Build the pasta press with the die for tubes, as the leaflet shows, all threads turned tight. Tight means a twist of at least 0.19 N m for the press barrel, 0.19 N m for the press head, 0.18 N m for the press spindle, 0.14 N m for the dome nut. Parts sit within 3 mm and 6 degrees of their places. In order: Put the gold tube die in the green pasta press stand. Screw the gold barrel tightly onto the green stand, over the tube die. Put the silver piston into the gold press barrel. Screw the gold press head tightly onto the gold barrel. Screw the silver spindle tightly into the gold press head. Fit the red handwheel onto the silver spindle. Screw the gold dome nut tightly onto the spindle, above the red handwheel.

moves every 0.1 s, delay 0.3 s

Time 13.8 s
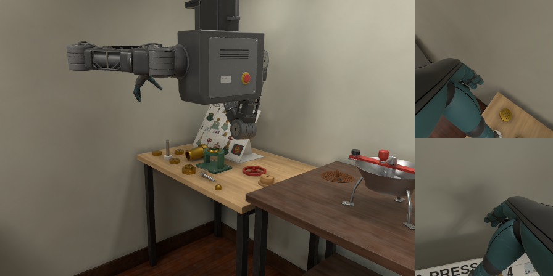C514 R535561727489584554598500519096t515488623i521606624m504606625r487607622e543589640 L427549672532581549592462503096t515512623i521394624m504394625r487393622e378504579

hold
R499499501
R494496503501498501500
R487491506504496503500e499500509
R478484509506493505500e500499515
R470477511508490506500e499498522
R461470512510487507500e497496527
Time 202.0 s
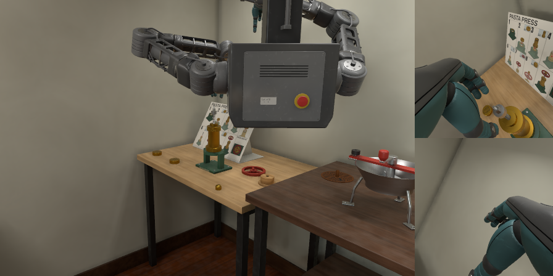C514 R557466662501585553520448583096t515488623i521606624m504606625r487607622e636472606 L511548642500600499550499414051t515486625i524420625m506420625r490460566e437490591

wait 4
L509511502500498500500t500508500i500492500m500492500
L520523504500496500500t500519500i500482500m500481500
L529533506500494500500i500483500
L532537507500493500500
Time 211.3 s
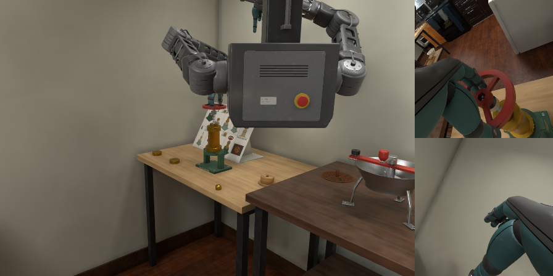C514 R557466662501585553520448583096t515488623i521606624m504606625r487607622e636472606 L510561651501600498549502587067t516493625i524412626m507411625r490457556e467488612

L500502500
hold
hold
hold
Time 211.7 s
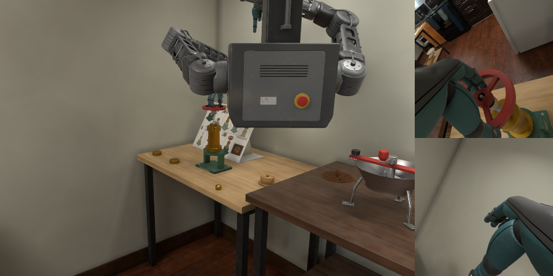C514 R557466662501585553520448583096t515488623i521606624m504606625r487607622e636472606 L510562651501600498549501587067t516493625i524412626m507411625r490457556e467489612

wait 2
L500502500
L500505500500502500500
L501504499500507500500
L502501499500512500500
L503499499500514500500
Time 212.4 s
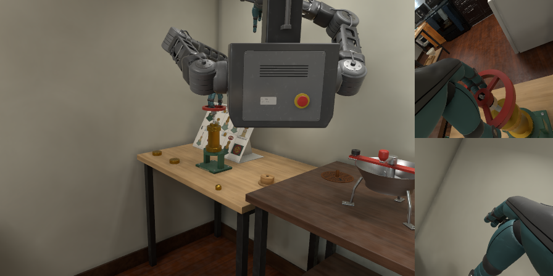C514 R557466662501585553520448583096t515488623i521606624m504606625r487607622e636472606 L510563651501600498549501587067t516493625i524412626m507411625r490457556e467489612

L503499498500514500500
L502499498500514500500
L502500498499514500500t498465494e504495499
L502500499499509500500
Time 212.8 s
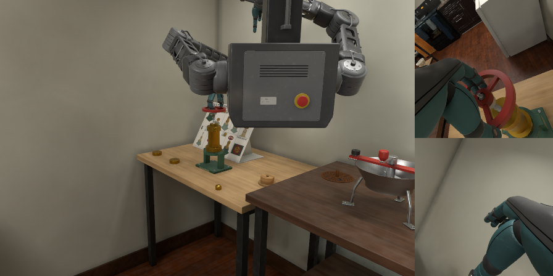C514 R557466662501585553520448583096t515488623i521606624m504606625r487607622e636472606 L511564651501600498562501579067t517493625i524411626m507411625r490457556e467489613

L501499499500504500500t493465494m500515497
hold
hold
L500500501499495501500t492465493m501515497
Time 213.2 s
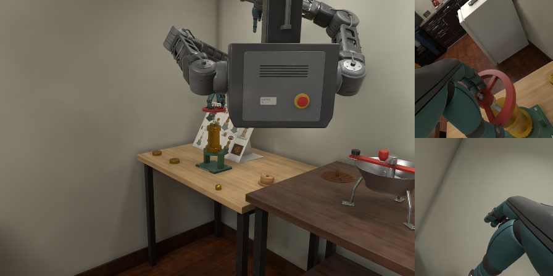C514 R557466662501585553520448583096t515488623i521606624m504606625r487607622e636473606 L511564650501600497574501567067t521493625i523411626m506412625r490457556e468488612

L499500501499489500500
L499499501500486500500
L498499501500485500500
L498500501500485500500
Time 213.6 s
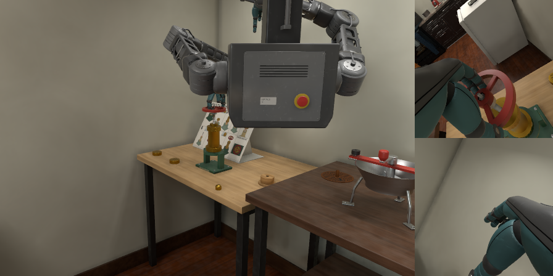C514 R557466662501585553520448583096t515488623i521606624m504606625r487607622e636473606 L511564650501600497573501569067t519493625i523411626m506411625r490457556e468488613

L498499501500486500500t503466494m499517497
L499499500499491500500t506466495m499518497
hold
hold
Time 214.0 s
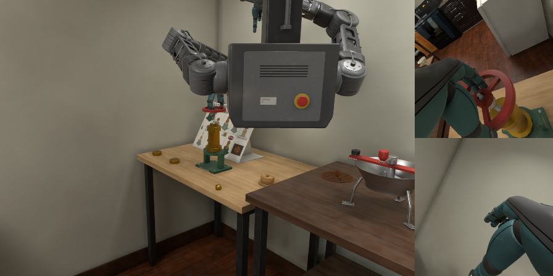C514 R557466662501585553520448583096t515488623i521606624m504606625r487607622e636473606 L510564651502600498556501583067t510493624i525412626m508410625r490457556e467489613

L500500500500498500500
L500500500500496500500t505465494m499517497
L500499500
L500500500t504473497i498514499m499513498
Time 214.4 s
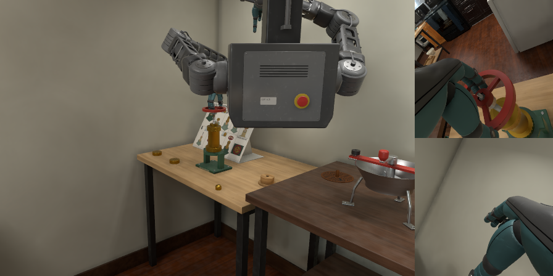C514 R557466662501585553520448583096t515488623i521606624m504606625r487607622e636473606 L510564651502600497550501587067t512493624i525412626m507411625r490457556e466490613

Lt500491500i499505500m500504500
Lt499501500i500499500m500499500
Lt498503500i500497500m500497500
Lt499504500i500495500m500495500
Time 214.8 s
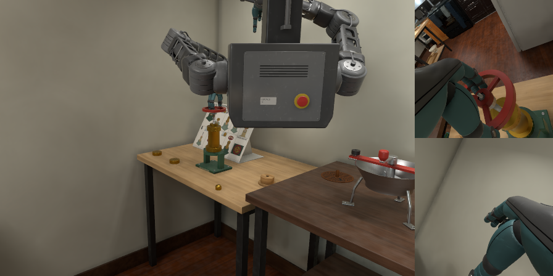C514 R557466662501585553520448583096t515488623i521606624m504606625r487607622e636473606 L510565651502600498546501589067t514494624i524412626m507411625r490457556e466490613

Lt500508500i500492500m500493500r500502504
Lt501505500i500495500m500496500r500501505
Lt502502500i499500500m499501500r500500506
Lt502498500r500501506
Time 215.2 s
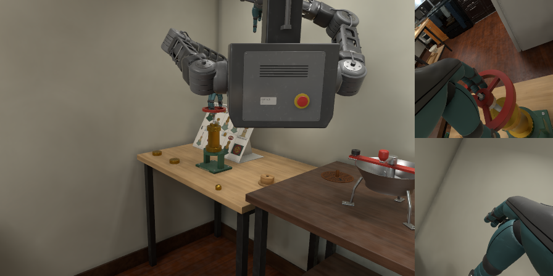C514 R557466662501585553520448583096t515488623i521606624m504606625r487607622e636473606 L510564651502600498546501589074t513497624i524409626m507408625r490457556e466490613

hold
L500498500r500502504
L500489500
L500480499t500494500i500505500m500506500
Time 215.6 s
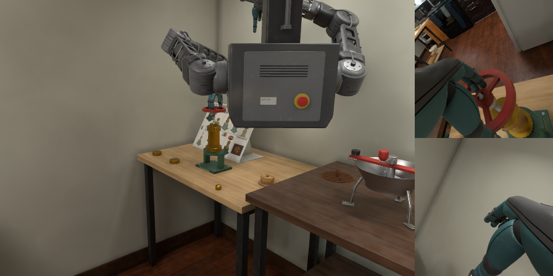C514 R557466662501585553520448583096t515488623i521606624m504606625r487607622e636473606 L510564651502600498546501589081t514501624i524406626m506405625r490458562e466490613

L500480492t500488500i500511500m500512500
L500484482t500488500m500512500e492486489
L500491468500499500500t500495500i500510500m500505500
L501497457501498500500t500496500i500504500m500504500
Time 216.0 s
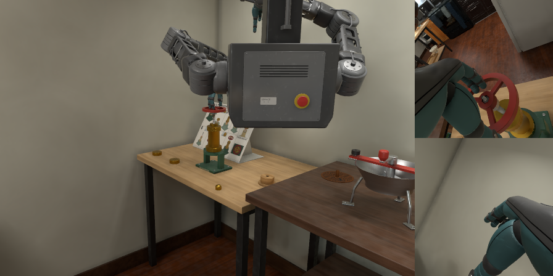C514 R557466662501585553520448583096t515488623i521606624m504606625r487607622e636473606 L510560651502600498546501589077t515499624i523407626m506407625r490460566e466488612

L501502450500498500500t500501500i500499500m500501500
L501504449t500492499i500502499m500505499r500500499
L502510450500498500500t500497500i500502500m500502500r500499500e483496485
L501518452t501488499i500507499m500506499r500499499e487499489
